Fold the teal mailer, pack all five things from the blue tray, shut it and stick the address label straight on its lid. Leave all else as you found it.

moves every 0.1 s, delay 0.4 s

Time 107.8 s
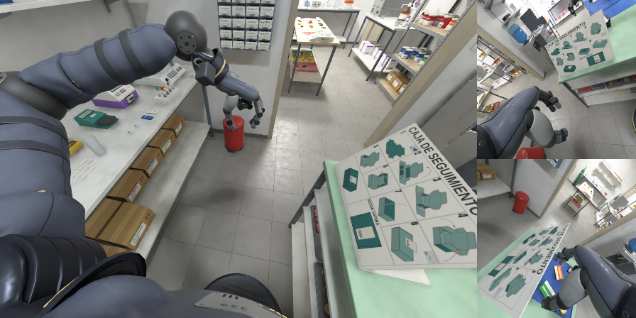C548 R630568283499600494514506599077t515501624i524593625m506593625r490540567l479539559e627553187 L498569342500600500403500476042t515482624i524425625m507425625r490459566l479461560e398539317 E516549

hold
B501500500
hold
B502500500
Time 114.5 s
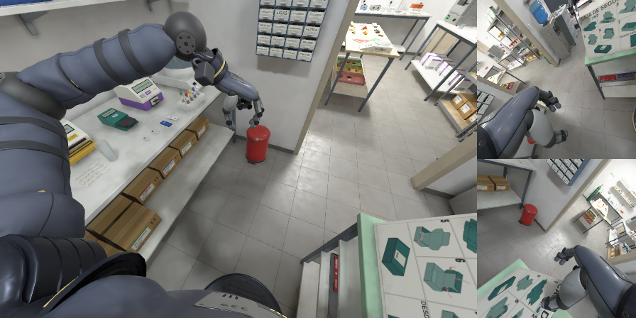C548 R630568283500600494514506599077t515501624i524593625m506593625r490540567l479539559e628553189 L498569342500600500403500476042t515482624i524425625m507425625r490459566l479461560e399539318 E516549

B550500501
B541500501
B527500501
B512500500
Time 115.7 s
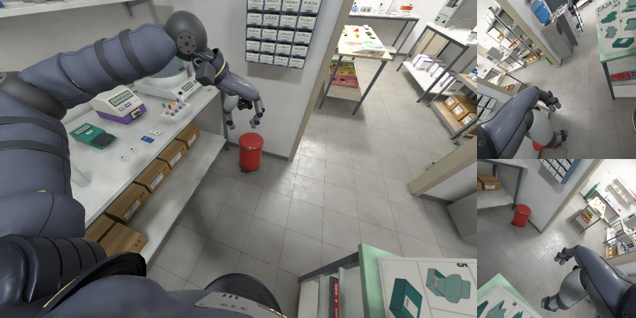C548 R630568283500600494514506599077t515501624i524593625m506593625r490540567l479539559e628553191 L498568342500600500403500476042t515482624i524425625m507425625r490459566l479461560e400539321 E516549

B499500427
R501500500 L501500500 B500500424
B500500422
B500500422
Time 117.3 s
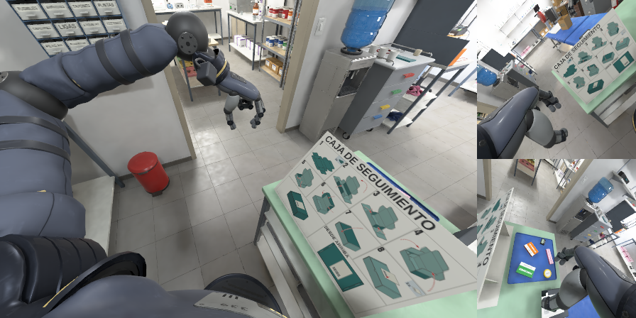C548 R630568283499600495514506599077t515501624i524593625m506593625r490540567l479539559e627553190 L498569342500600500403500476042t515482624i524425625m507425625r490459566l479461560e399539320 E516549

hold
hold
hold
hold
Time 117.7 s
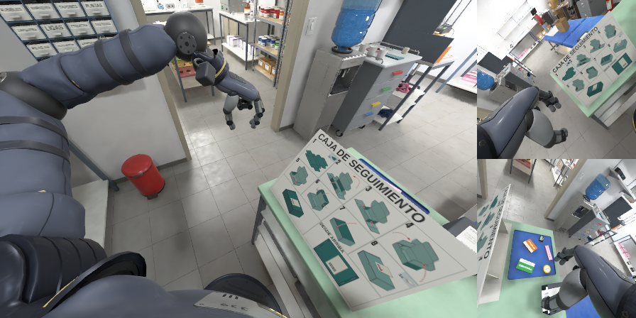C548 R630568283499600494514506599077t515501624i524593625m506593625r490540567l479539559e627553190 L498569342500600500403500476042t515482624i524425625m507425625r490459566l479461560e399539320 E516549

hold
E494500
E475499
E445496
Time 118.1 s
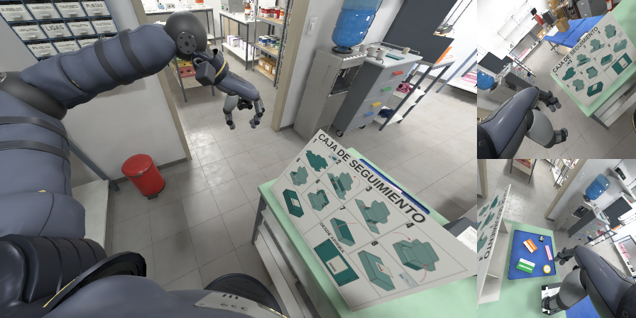C548 R630568283499600494514506599077t515501624i524593625m506593625r490540567l479539559e627553190 L498568342500600500403500476042t515482624i524425625m507425625r490459566l479461560e399539320 E516549

E411494
E383492
E363491
E355490
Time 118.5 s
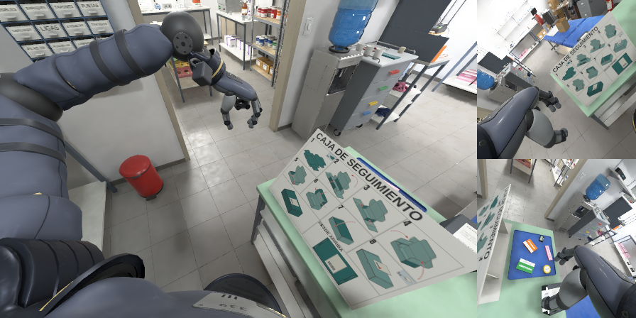C548 R628568287500600494511506599077t515501624i524593625m506593625r490540567l479539559e629553194 L494568342500600500404500473042t515482624i524425625m507425625r490459566l479461560e396539317 E515548

E359490
E376491
E403493
E438496
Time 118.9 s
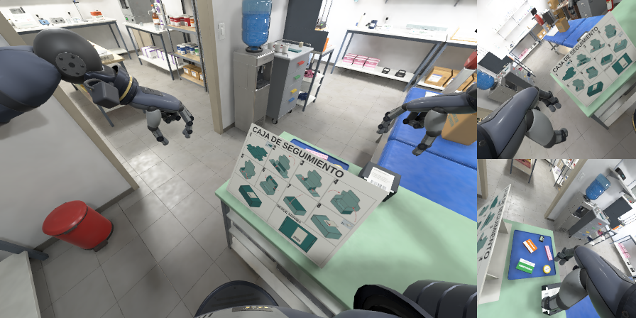C546 R590569339502600495467506594077t515501624i524593625m506593625r490540567l479539559e631554256 L446569330500600500425500434042t515482624i524425625m507425625r490459566l479461560e368540265 E489547

hold
hold
hold
hold
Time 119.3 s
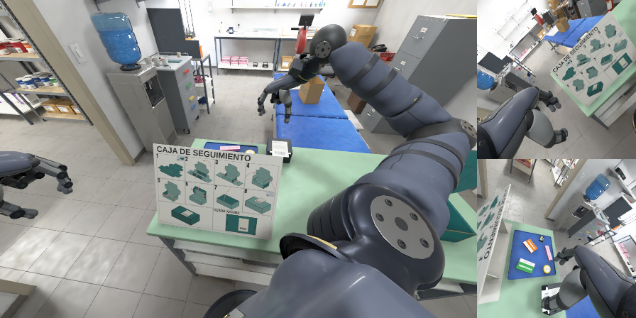C544 R517570373505600497421506562077t515501624i524593625m506593625r490540567l479539559e596554324 L400570288500600500472500404042t515482624i524425625m507425625r490459566l479461560e369541191 E456544

hold
hold
R494514504500498501500
R487529509500496501500
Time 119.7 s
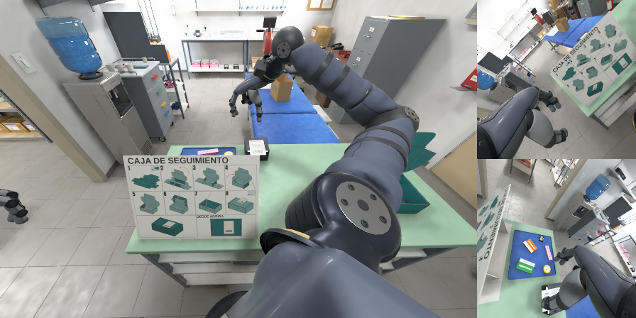C543 R501570375505600497415506553077t515501624i524593625m506593625r490540567l479539559e585555335 L394570277500600500483500401042t515482624i524425625m507425625r490459566l479461560e374541178 E450544

R483541513500495502500
R479547514500494502500
R478550515500494502500
R477551515500494503500
R478553513500494503500
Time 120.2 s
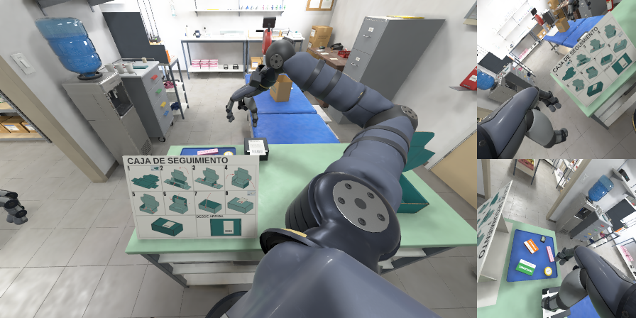C543 R497578377504600497413505549077t515501624i524593625m506593625r490540567l479539559e585555335 L394570277500600500483500401042t515482624i524425625m507425625r490459566l479461560e374541178 E450544

R479554510500495503500
R481554504500496502500
R484554496500497501500
R487551490
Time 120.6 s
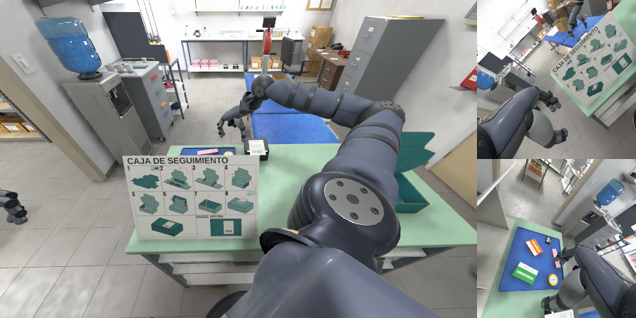C543 R488600384501600497409502541077t515501624i524593625m506593625r490540567l479539559e581554339 L394570277500600500483500401042t515482624i524425625m507425625r490459566l479461560e374541178 E450544

R489546486
R492538487500500501500
R494528490
R497514495
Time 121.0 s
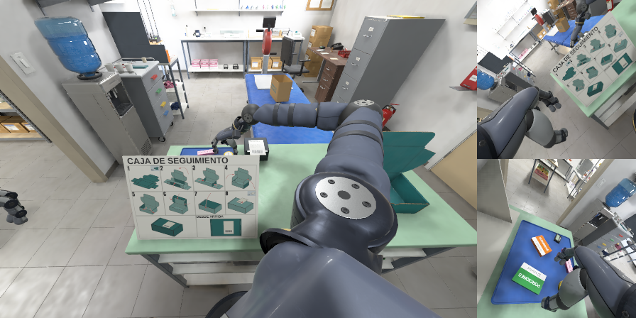C543 R480624384500600496406501535077t515501624i524593625m506593625r490540567l479539559e573556345 L394570277500600500483500401042t515482624i524425625m507425625r490459566l479461560e374541177 E450544

R499504498
R500500499
hold
R500501500t500504500i500495500m500496500
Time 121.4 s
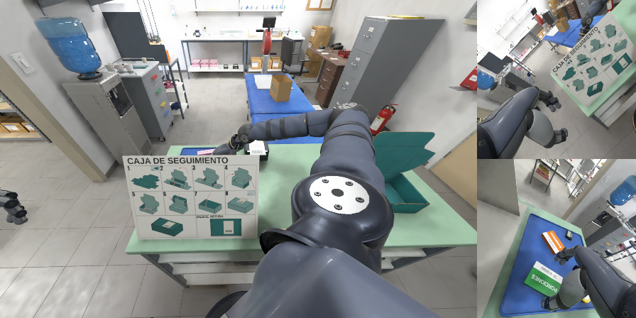C543 R476639379499600496406501535077t515501624i524593625m506593625r490540567l479539559e569559347 L394570277500600500483500401042t515482624i524425625m507425625r490459566l479461560e374541178 E450544

R500507500m500495500e497497503
R501513499t500504500i500495500m500495500e496499502
R500514500t500504500i500495500m500495500
R501515499t500504500i500495500m500495500
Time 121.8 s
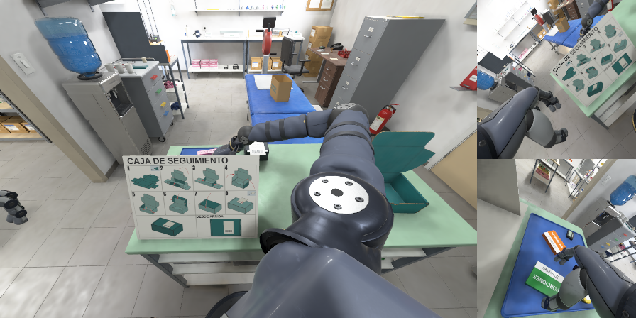C543 R476640379499600496406500535077t515501624i524592625m506593625r490540567l479539559e568560348 L394570277500600500483500401042t515482624i524425625m507425625r490459566l479461560e374541178 E450544

R500510500t500504500i500495500m500495500
R500506500t500504500i500495500m500495500
Rt500504500i500495500m500495500
Rt500504500i500495500m500495500
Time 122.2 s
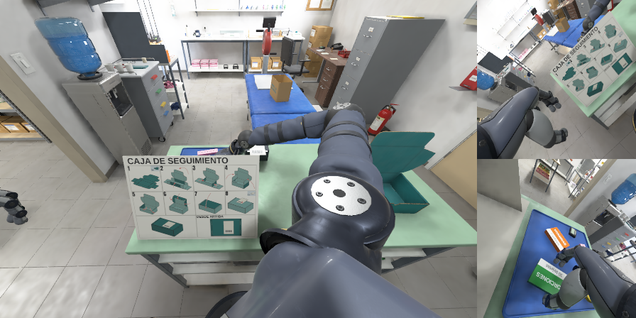C543 R476645379499600496406500535065t515506624i524585625m506586625r490540567l479539559e566560349 L394570277500600500483500401042t515482624i524425625m507425625r490459566l479461560e374541178 E450544

Rt500499500i500501500m500499500
Rt500508500i500497500m500498500r500501498
Rt501516499i499494500m500494499r500500497l500500498
R500498500t501522497i499490499m500491498r500500497l501500497
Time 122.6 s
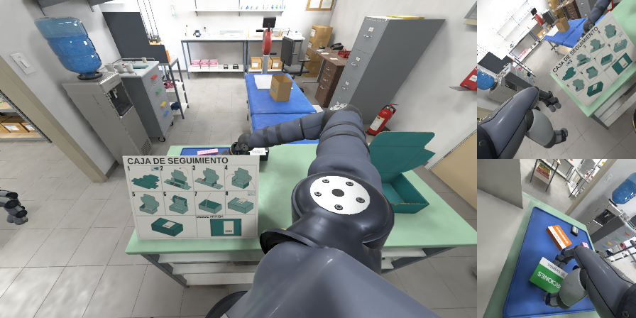C543 R476647379499600496406500535056t515509624i524580625m506580625r490540567l479539559e565561349 L394570277500600500483500401042t515482624i524425625m507425625r490459566l479461560e374541178 E450544

R500487501i499490499r500500497
R502474503t501521497i499487498m500488497r500500497l501501497
R506461511r500500497
R513453516500501500500r500500497l500500498
R524451508500504499500m500489498r500500497l500500498
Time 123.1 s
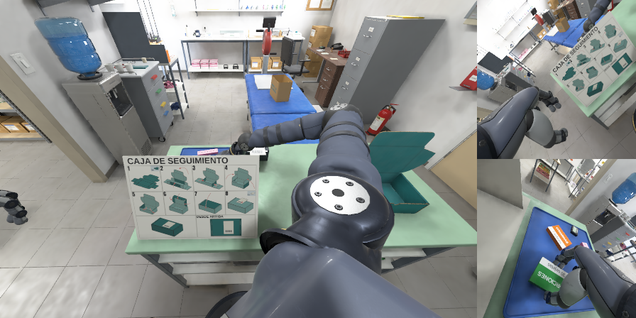C543 R477647379499600496406500535053t515512624i524580626m506580625r490540564l479539557e566561349 L394570277500600500483500401042t515482624i524425625m507425625r490459566l479461560e374541178 E450544

R533455495501508498500
R538461485501510497500i499489499r500501497l500501498
R537467481500510496500e533496470
R530475483500508497500e526499475
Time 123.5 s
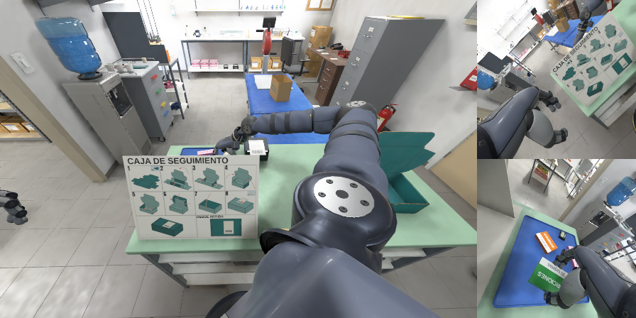C543 R481629384499600496407500537052t515512624i524579625m506579625r491540560l479539554e571557346 L394570277500600500483500401042t515482624i524425625m507425625r490459566l479461560e375541178 E450544

R522482487500506498500i499488498r499501499l500501499e518500480
R512491493e509501489
R504498498
Rt502522497r500502499
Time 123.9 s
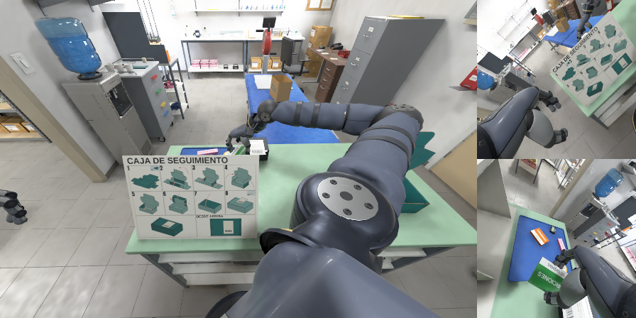C543 R497612378503600498413503550053t515512624i524579626m506579625r491541557l479540552e586554334 L394570277500600500483500401042t515482624i524425625m507425625r490459566l479461560e374541178 E450544

R499500500500500499500
hold
hold
R500499500
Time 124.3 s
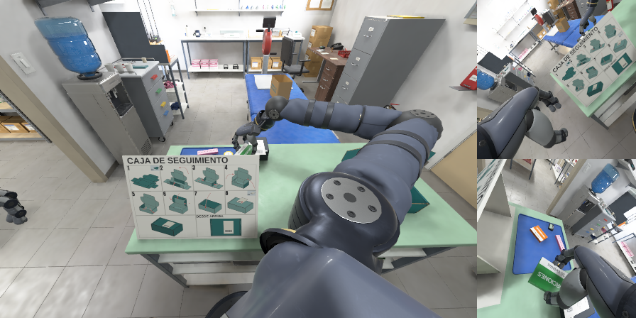C543 R501609375504600498415504553052t515511624i524579625m506579625r490541557l478541551e592554328 L394570277500600500483500401042t515482624i524425625m507425625r490459566l479461560e374541178 E450544

B500500494
B500500484
B500500472
R502500501 L501500501 B500500462
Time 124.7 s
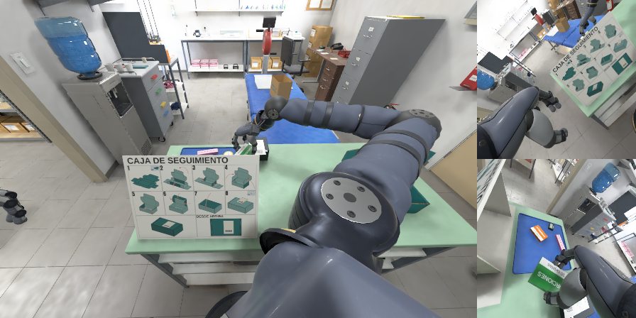C543 R501609375504600498415505553052t515511624i524579625m506579625r490543556l478541551e591554328 L394570277500600500483500401042t515482624i524425625m507425625r490459566l479461560e374541178 E450544

B500500452
R502500500 L501500501 B500500443
B500500436
L501499500 B500500430
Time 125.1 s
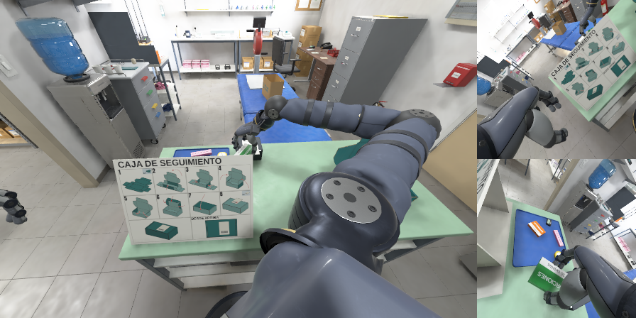C543 R501609375505600498415505553052t515511624i524579625m506579625r490543556l478541551e590554330 L394570277500600500483500401042t515482624i524425625m507425625r490459566l479461560e375541176 E450544

L501499500 B500500426
R501500500 B500500424
B500500423
R501500499500501500500 B500500423
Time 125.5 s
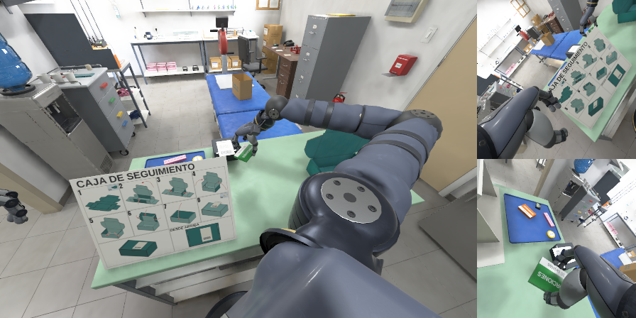C543 R502609375504600498415505553052t515511624i524579625m506579625r490543556l478541551e589554330 L394570277500600500483500401042t515482624i524425625m507425625r490459566l479461560e376541174 E450544

B500500425
B500500429
R499499500 B500500434
B500500441
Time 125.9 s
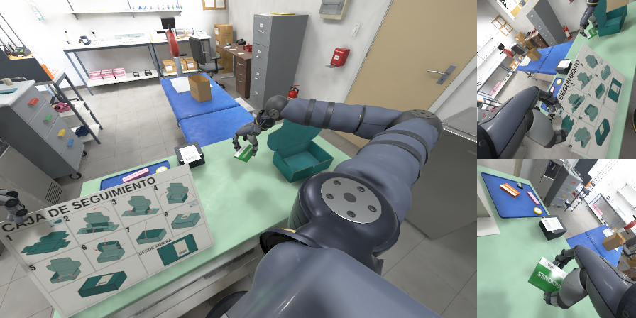C543 R502609375504600498415505553052t515511624i524579625m506579625r490543556l478541551e588554330 L394570277500600500483500401042t515482624i524425625m507425625r490459566l479461560e376541174 E450544

B500500450
B500500460
B500500470
B500500481
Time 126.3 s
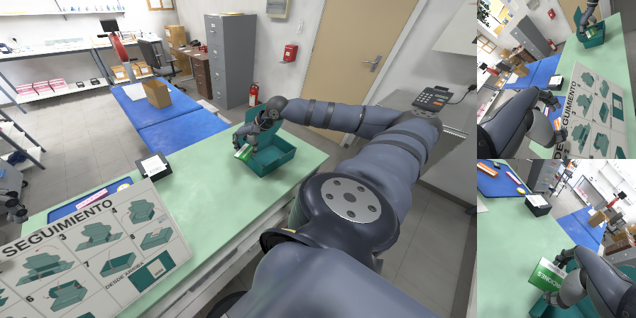C543 R502609375504600497416505554052t515511624i524579625m506579625r490543556l478541551e589554330 L394570277500600500483500401042t515482624i524425625m507425625r490459566l479461560e375541175 E450544

R498500499500499500500 L499500498 B500500492
hold
hold
R499499500
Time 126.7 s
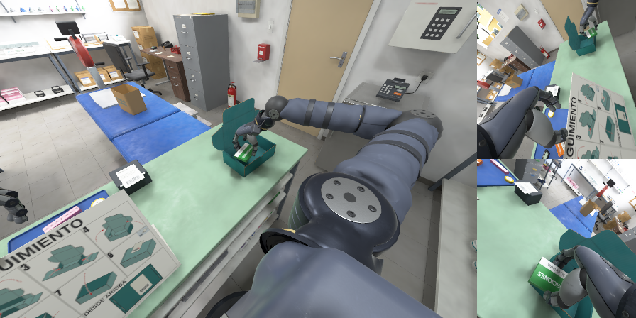C543 R502609375504600498416505554052t515511624i524579625m506579625r490543556l478541551e591554328 L394570277500600500483500401042t515482624i524425625m507425625r490459566l479461560e375541177 E450544

L500500500
hold
hold
hold
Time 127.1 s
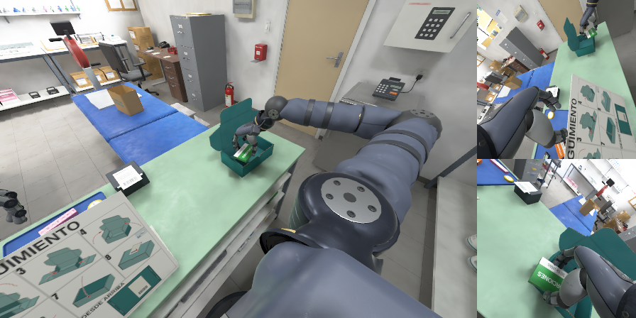C543 R501609375504600498415505553052t515511624i524579625m506579625r490543556l478541551e592554328 L394570277500600500483500401042t515482624i524425625m507425625r490459566l479461560e375541178 E450544

R499507513500504501500
R498516527500508502500
R497524538500511503500
R497528542500512503500
R497533538500511503500
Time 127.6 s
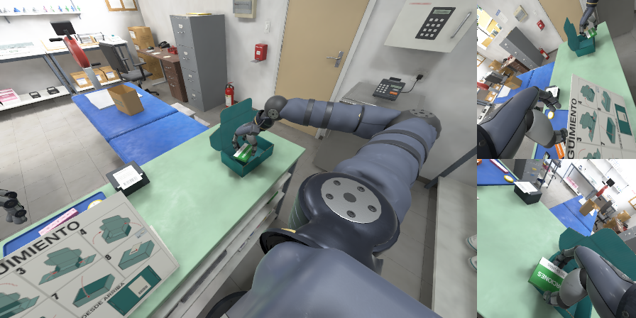C543 R501609375504600497415505553052t515511624i524579625m506579625r490543556l478541551e591554328 L394570277500600500483500401042t515482624i524425625m507425625r490459566l479461560e374541178 E450544

R497537529500508503500
R498540517501505502500
R499540508
R499537503
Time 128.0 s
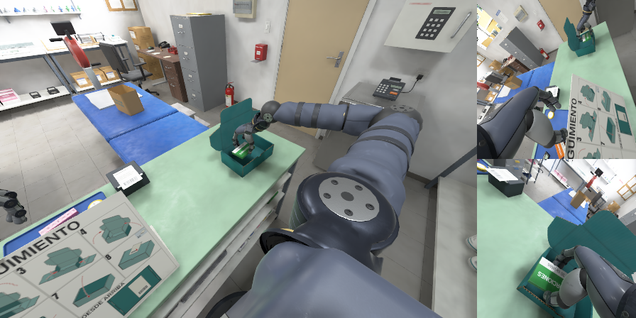C543 R500618390500600497424502565052t515511624i524579625m506579625r490543556l478541551e585554335 L394570277500600500483500401042t515482624i524425625m507425625r490459566l479461560e374541178 E450544

R499532501
R499524500
R500517500
R500508500
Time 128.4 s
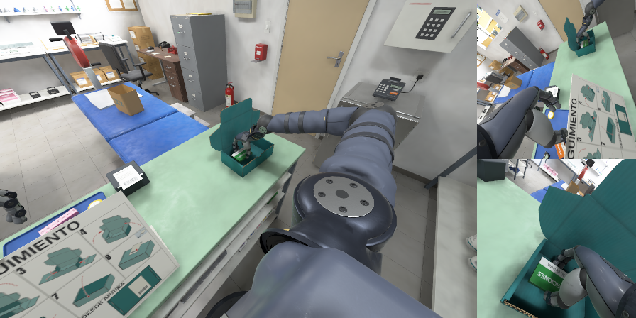C543 R499635399497600497429500571052t515511624i524579625m506579625r490543556l478541551e578556341 L394570277500600500483500401042t515482624i524425625m507425625r490459566l479461560e374541178 E450544

hold
hold
hold
hold
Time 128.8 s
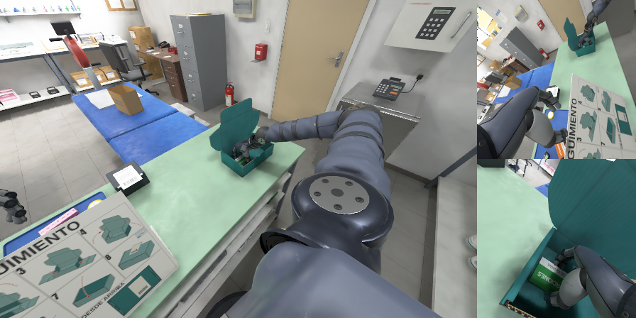C543 R498647399497600497429500571052t515511624i524579625m506579625r490543556l478541551e574558344 L394570277500600500483500401042t515482624i524425625m507425625r490459566l479461560e374541178 E450544

R500500499t501511499i500495500m499495499
Rt499500500i500499500m500499500
Rt500499500i500501500m500501500
Rt500498500i500503500m500503500
Rt500497500i500504500m500504500
Rt500493500i500509500m500509500r500499502l500499502
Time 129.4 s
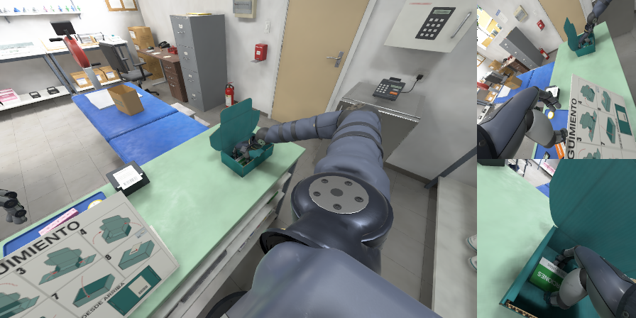C543 R498647399497600497429500571053t515511624i524579625m506579625r490543556l478541551e574558344 L394570277500600500483500401042t515482624i524425625m507425625r490459566l479461560e374541178 E450544

Ri500509500m500509500r500497503l501497503
Rt500496500r500498506l500498505
Rt500499500r500499504
Rl501500503
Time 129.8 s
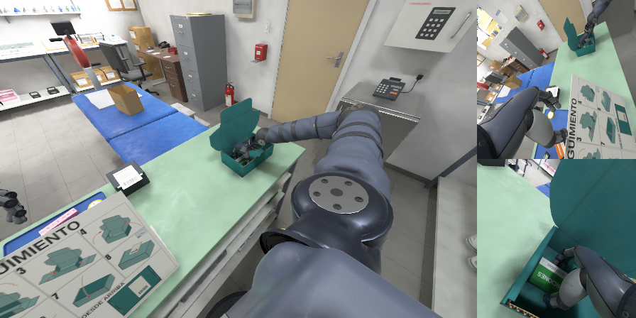C543 R498647399497600497429500571059t515508624i524582626m506582626r490543556l478541551e574558344 L394570277500600500483500401042t515482624i524425625m507425625r490459566l479461560e374541178 E450544

R500499500t500501500r500500502l501500502
R500498500r500500502
R500495500r500500502l500500502
R500490500r500500502
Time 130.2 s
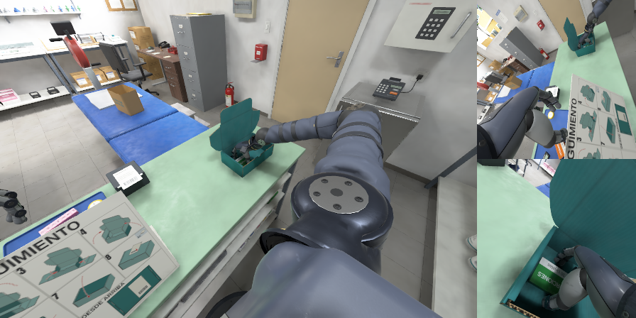C543 R498647399497600497429500571074t515502625i524591626m506591626r490540561l478539556e574558344 L394570277500600500483500401042t515482624i524425625m507425625r490459566l479461560e374541178 E450544

R500481500r500500502
R500471500r500500502
R501461497
R503452493500499499500
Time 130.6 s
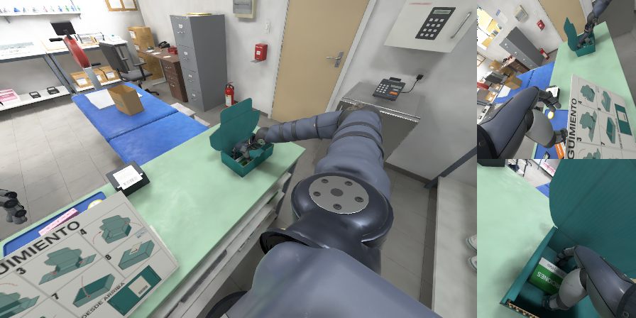C543 R498646399497600497429500571073t515503624i524591626m506591626r490540564l479539558e574558344 L394570277500600500483500401042t515482624i524425625m507425625r490459566l479461560e374541178 E450544

R505452483500496498500
R505459469499492498500e522497481
R505468460499489497500e521499480
R506474459500489497500e520500481
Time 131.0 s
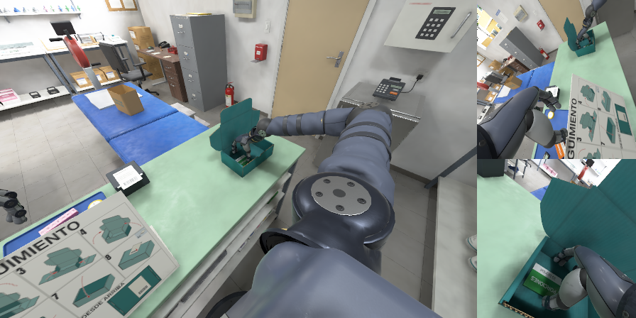C543 R498634399497600497430500571073t515503624i524591626m506591626r490540566l479539559e578556341 L394570277500600500483500401042t515482624i524425625m507425625r490459566l479461560e374541178 E450544

R505479464500490497500
R503485471499492498500
R502491481499495498500
R501496492499497499500
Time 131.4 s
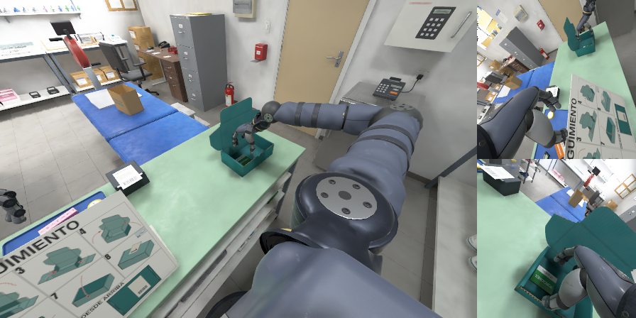C543 R501616387501600497423502563073t515503624i524591626m506591626r490540566l479539559e587554333 L394569277500600500483500401042t515482624i524425625m507425625r490459566l479461560e374541178 E450544

hold
hold
hold
B500500502
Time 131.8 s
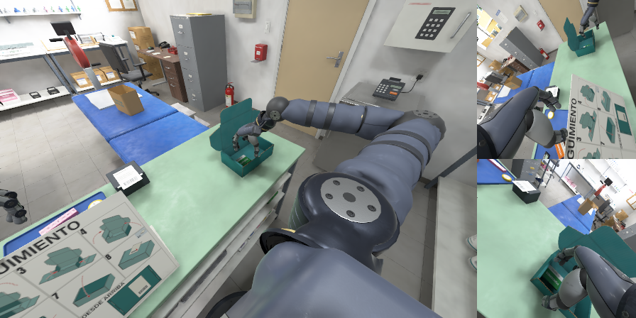C543 R503609374504600498416505554073t515503624i524591626m506591626r490540566l479539559e592554327 L394570277500600500483500401042t515482624i524425625m507425625r490459566l479461560e374541178 E450544

B500500508
B500500518
B500500528
R498500499 L499500499 B500500537
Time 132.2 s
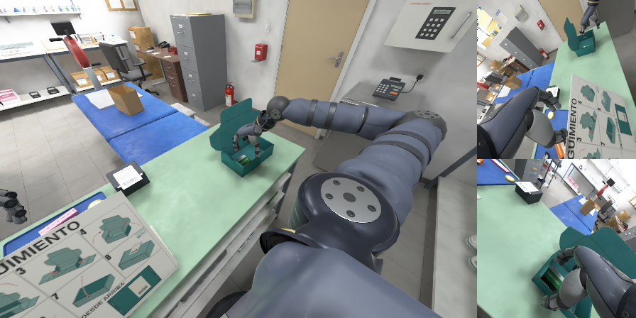C543 R503609374505600497415505553073t515503624i524591626m506591626r490540566l479539559e593554327 L394570277500600500483500401042t515482624i524425625m507425625r490459566l479461560e374541178 E450544

L499500498 B500500545
B500500553
B500500559
B500500565
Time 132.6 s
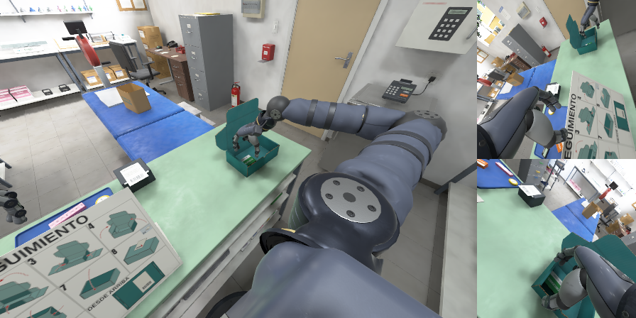C543 R503609374504600497415505553073t515503624i524591626m506591626r490540566l479539559e592554326 L394570277500600500483500401042t515482624i524425625m507425625r490459566l479461560e374541177 E450544

R499499500 B500500570
L499500499 B500500575
R499500499 B500500578
B500500579
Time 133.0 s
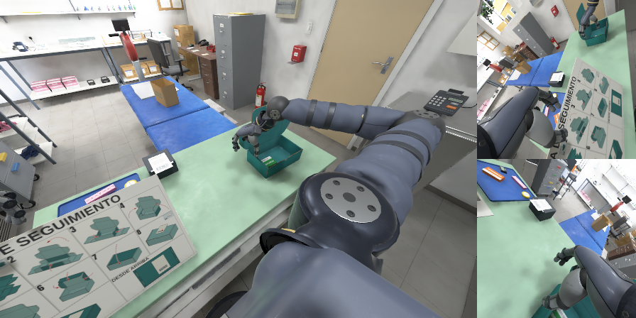C543 R502609374504600497415505553073t515503624i524591626m506591626r490540566l479539559e592554327 L394570277500600500483500401042t515482624i524425625m507425625r490459566l479461560e374541177 E450544

B500500580
B500500580
B500500579
B500500576
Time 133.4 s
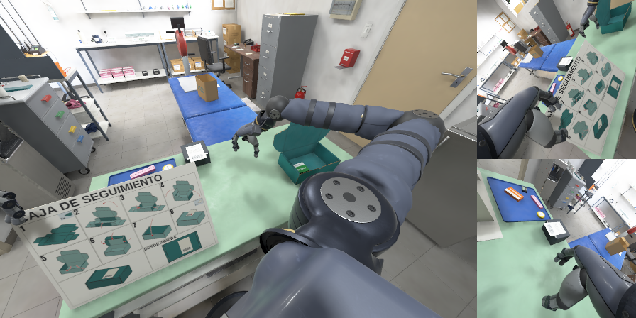C543 R502609374504600497415505553073t515503624i524591626m506591626r490540566l479539559e592554327 L394570277500600500483500401042t515482624i524425625m507425625r490459566l479461560e375541177 E450544

B500500573
B500500568
B500500562
B500500555
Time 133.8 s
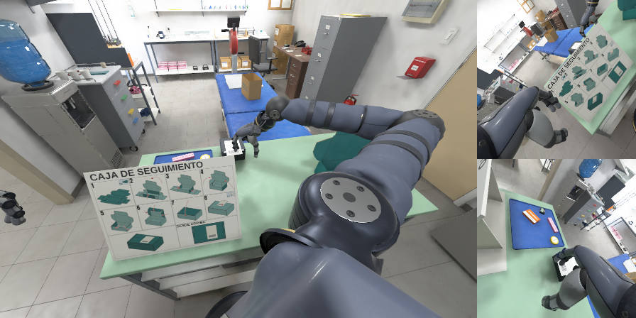C543 R502609374505600497415505553073t515503624i524591626m506591626r490540566l479539559e592554327 L394570277500600500483500401042t515482624i524425625m507425625r490459566l479461560e374541177 E450544

R501500500 B500500548
L501500501 B500500540
R501500500 B500500532
B500500523
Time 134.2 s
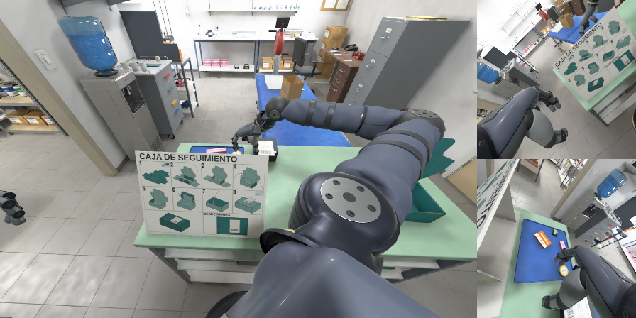C543 R502609374505600497415505553073t515503624i524591626m506591626r490540566l479539559e592554327 L394570277500600500483500401042t515482624i524425625m507425625r490459566l479461560e375541177 E450544

R502500501 B500500513
L501499501
hold
R501500500
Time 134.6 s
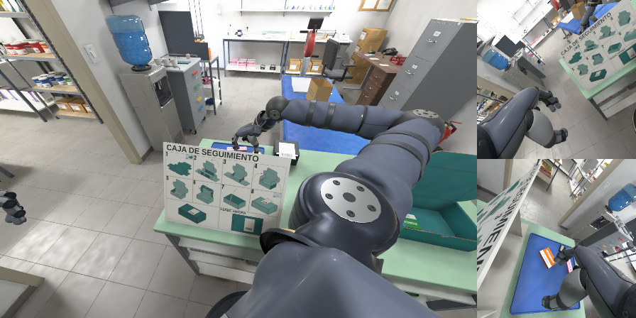C543 R502609374505600497415505553073t515503624i524591626m506591626r490540566l479539559e592554327 L394570277500600500483500401042t515482624i524425625m507425625r490459566l479461560e375541178 E450544

hold
hold
R493507509500507502500
R486515519499514503500
